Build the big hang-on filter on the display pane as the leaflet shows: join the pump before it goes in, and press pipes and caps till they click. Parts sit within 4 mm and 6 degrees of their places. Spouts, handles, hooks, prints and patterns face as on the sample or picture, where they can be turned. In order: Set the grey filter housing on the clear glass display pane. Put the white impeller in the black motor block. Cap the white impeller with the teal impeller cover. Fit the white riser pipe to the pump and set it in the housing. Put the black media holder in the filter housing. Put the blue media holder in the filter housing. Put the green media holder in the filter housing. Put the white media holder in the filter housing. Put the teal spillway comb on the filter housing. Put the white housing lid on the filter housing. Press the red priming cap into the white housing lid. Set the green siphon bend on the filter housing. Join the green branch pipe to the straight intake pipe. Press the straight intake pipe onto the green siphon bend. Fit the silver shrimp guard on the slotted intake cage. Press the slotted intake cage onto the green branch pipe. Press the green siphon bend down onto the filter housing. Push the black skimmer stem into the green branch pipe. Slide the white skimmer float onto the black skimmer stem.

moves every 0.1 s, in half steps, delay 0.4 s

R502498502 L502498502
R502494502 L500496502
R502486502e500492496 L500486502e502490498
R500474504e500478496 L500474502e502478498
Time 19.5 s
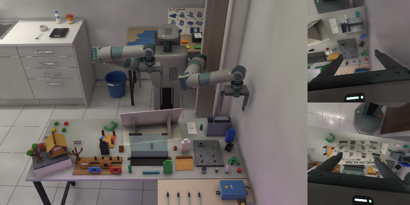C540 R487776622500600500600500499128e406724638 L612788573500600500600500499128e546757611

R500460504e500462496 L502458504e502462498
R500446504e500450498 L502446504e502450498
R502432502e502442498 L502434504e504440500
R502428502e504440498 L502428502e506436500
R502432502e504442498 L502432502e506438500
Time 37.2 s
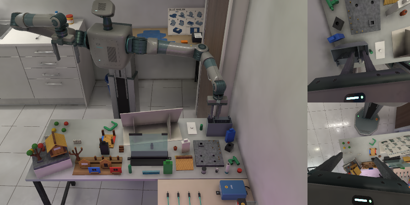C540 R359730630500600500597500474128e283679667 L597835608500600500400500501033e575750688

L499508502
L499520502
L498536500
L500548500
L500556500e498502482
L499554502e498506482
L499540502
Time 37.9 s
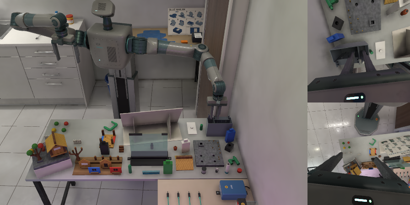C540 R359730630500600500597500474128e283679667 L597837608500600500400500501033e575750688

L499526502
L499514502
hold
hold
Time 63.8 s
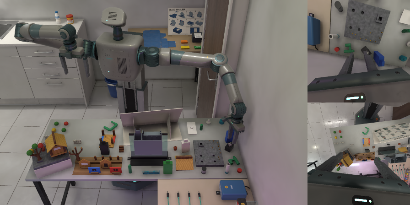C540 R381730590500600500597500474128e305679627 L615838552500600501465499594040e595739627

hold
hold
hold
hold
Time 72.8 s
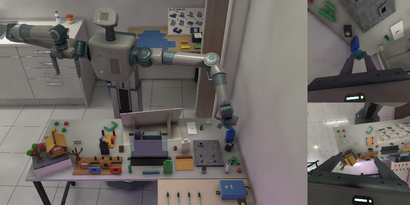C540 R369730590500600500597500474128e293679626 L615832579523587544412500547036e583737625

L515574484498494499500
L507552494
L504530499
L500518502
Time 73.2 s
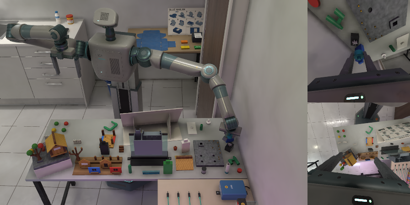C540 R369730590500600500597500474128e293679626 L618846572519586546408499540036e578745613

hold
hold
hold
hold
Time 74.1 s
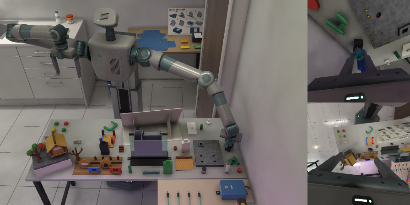C540 R369730590500600500597500474128e293679626 L620855570519587546408500538036e574753605

L501502504
L501506504
L501508504
L500512502e489508482
L499514502
L499518502
L499520502
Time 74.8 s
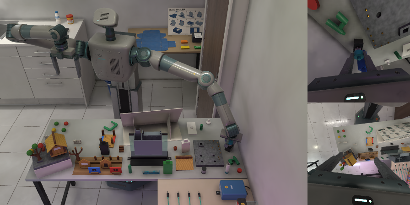C540 R369730590500600500597500474128e293679626 L620856570519587546408500538036e574754605

L499524502
L500524502
L500524500
hold
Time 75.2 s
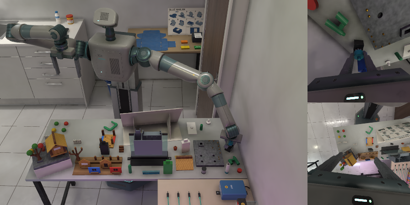C540 R369730590500600500597500474128e293678626 L620858570519587546408500538037e572755603

hold
hold
hold
hold
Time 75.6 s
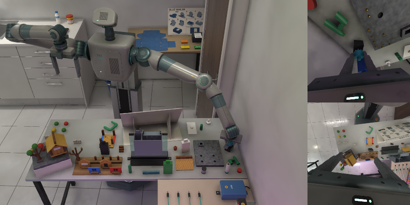C540 R368730590500600500597500474128e294678626 L620859571518587546407499538036e571756602

L501504504
L500500502
L500494502
L500486502
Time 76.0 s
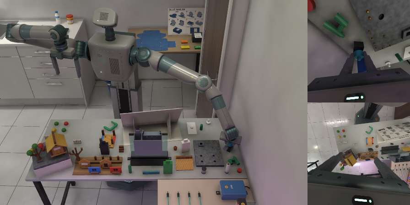C540 R368730590500600500597500474128e294678626 L620861570519586547407500538036e571757601

L499478502
L497472503
L497474503
L496480501
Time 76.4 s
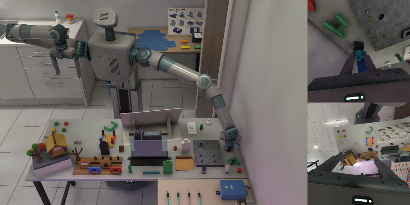C540 R369730590500600500597500474128e294678626 L620860570519587546408500538036e571756601

hold
hold
hold
hold
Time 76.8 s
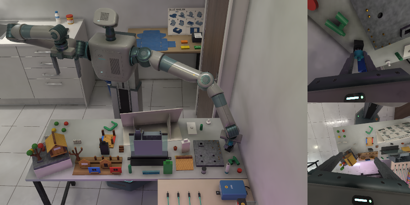C540 R369730590500600500597500474128e293679626 L620857570519587546408500538036e573753604

hold
hold
hold
hold
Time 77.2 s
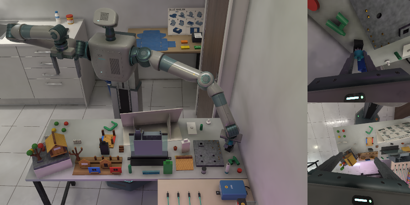C540 R369730590500600500597500474128e293679626 L620857570519587546408500538036e573753604

L499496502501502498500
L499496504505506497500
L499496504509512494500
L501496504515518492500
L501494504518524489500
L501494504521526487500
L501492506521526487500
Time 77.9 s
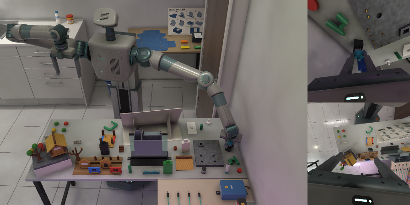C540 R369730590500600500597500474128e293679626 L620856570520586546408500539036e573753604

L501494506520524489500
L501494504516520490500
L501494504511514493500
hold
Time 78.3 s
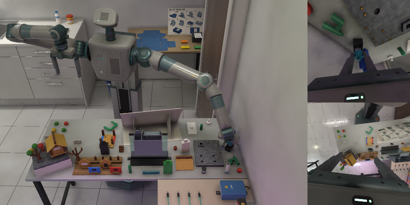C540 R369730590500600500597500474128e293679626 L620856570530581551413501550036e572754602

hold
hold
hold
hold
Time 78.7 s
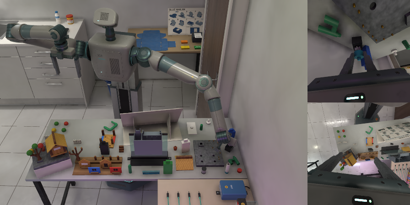C540 R369730590500600500597500474128e293679626 L621856571541574554420500560036e570756600

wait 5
L499496504
hold
hold
hold
L496498501
L496500499
L495502497
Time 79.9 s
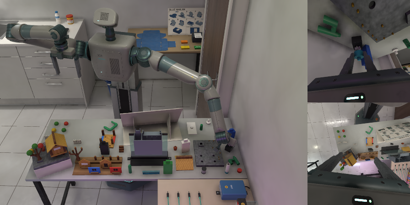C540 R369730590500600500597500474128e293679626 L621855571542573554420500561036e570756600

L496504499
L498508500
L498510500
L499512502
L499512502
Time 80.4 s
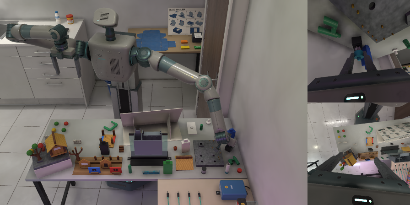C540 R369730590500600500597500474128e293679626 L620856570542573554420500561036e570756599

L499512502
L499508502
L499504502
hold
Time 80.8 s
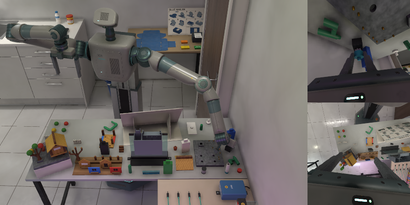C540 R369730590500600500597500474128e293679626 L620858570542573554420500561036e569757598

hold
hold
hold
hold
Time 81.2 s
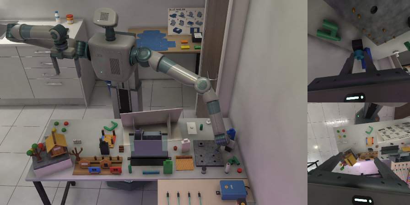C540 R369730590500600500597500474128e293679626 L620860570542573554420500560036e569759597

hold
L499500502
L499504502
L499508502
L499508502
L499506502
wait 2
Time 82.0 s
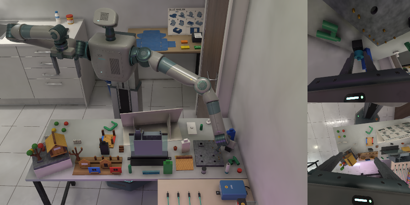C540 R369730590500600500597500474128e293679626 L620860570542573554420500561036e568759597

hold
L499508502
L499520502
L499530502
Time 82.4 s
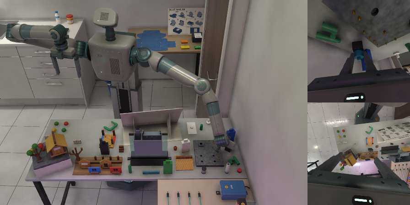C540 R369730590500600500597500474128e293679626 L620862570542573554420500561036e568760597

L499538502
L499538502
L499536502
L499524502
L499512502
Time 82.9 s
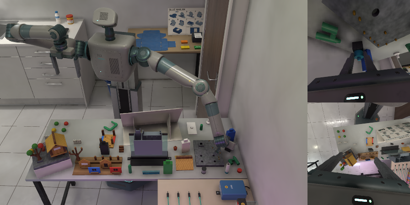C540 R368730590501600500597499474128e293678626 L620862570543572555420502560036e566762595

L499504502
L499500502
L499498502499502504500
hold
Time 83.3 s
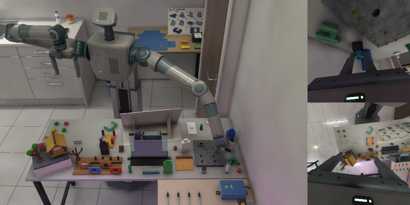C540 R368731590501600500597499474128e293678626 L620862570543571555420502560036e565763594

hold
hold
L497498503498500500518
hold
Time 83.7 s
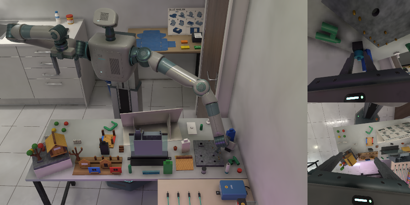C540 R369730590500600500597500474128e294679626 L621862570542572555421500561036e567761596

hold
hold
hold
L495492497
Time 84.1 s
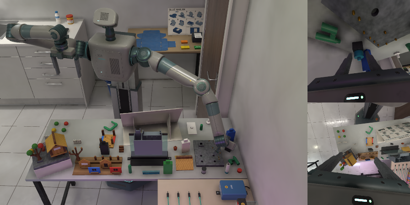C540 R369730590500600500597500474128e293678626 L620862570542572554421501561054e567761597

L492484492
L483472481
L478462470499502502500
L472454453496506507500
L468454438491510513497
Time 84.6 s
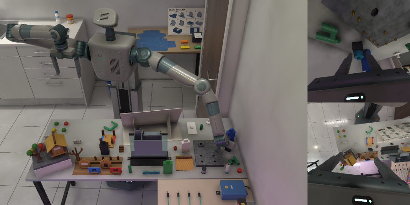C540 R369730590500600500597500474128e293679626 L620862570542573554421501561054e568760597

L469458423484516518500
L471462412479520524500
L473466404476524526500
L474468399474526529500
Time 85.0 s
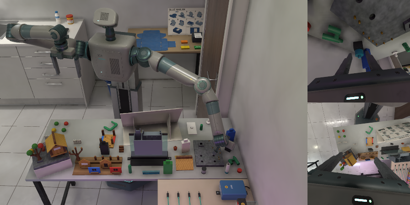C540 R369730590500600500597500474128e293679626 L617856564541574552422500562053e568757596

L473472397474526529500
L471470398472526529500
L469472398472526529500
L472472402474526529500
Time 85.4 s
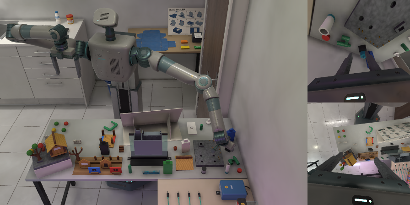C540 R369730590500600500597500474128e293678626 L613851552537583542428498569051e569754596

L475478415477524524500
L482488432480520521500
L487498456487514513500
L493508473492508508500
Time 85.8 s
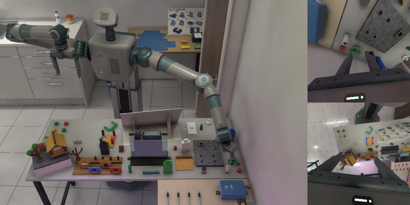C540 R369730590500600500597500474128e293678626 L609847535527593524439497579051e569752595

L497510488495504503500
L500510498
hold
hold
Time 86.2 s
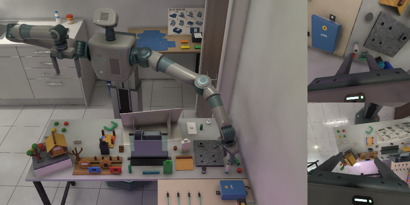C540 R369730590500600500597500474128e293678626 L605845523517598511449499586051e566752592

hold
hold
hold
hold
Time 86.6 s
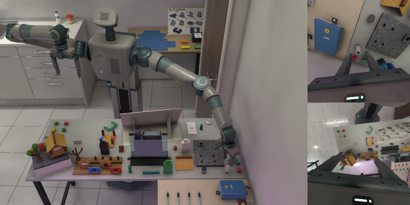C540 R369730590500600500597500474128e293678626 L605847521516598509451500587051e565753591

hold
L499506502
L500518502
L502532501500500502500
L505540503
L505536503
L503524503
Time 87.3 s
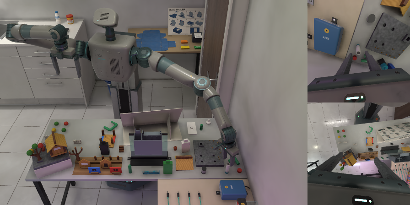C540 R369730590500600500597500474128e293678626 L606848521516598508450500587051e565754591

L501512504
L499504504
hold
hold
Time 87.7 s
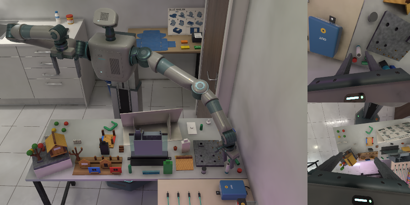C540 R369730590500600500597500474128e293678626 L606854521515599509450499587051e562758587

hold
L499496502500500500460
L499496504500500500460
L499496504500500500464
hold
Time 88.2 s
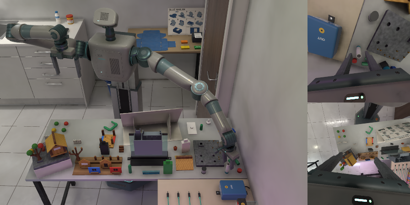C540 R369730590500600500597500474128e293678626 L607855521515599509450500587051e561759587

L497492503
L497484503
L499470504
L500456508500498498500
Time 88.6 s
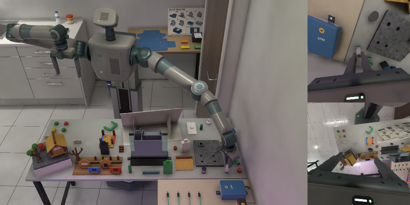C540 R369730590500600500597500474128e293678626 L607855521515599509451500587019e561759587

L503440522500496500500
L507428539500492500500
L515422562500486500500
L520420584500480500500
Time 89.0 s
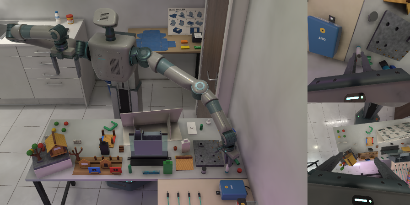C540 R369730590500600500597500474128e293678626 L607853521515598509451500587019e562758588

L524424601500476500500
L527430613500474502500
L530442622500474502500
L533454628500472502500
